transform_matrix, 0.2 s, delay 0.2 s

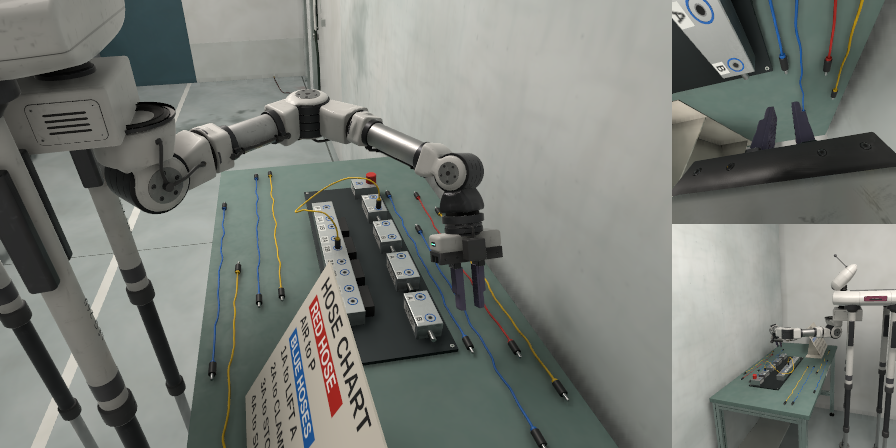R 746 -221 111, -3 -50 -87, 100 -5 -1, 23. Base. Camera 401 -722 648, 18 82 -55, 97 -23 -2
matrix: 0.041 0.999 -0.030 0.746 0.867 -0.050 -0.496 -0.221 -0.497 -0.006 -0.868 0.111; gripper: 0.023
base: 0.000 0.000 0.000

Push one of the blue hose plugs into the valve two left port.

matrix: 0.040 0.999 -0.034 0.757 0.815 -0.053 -0.578 -0.210 -0.579 -0.005 -0.816 0.076
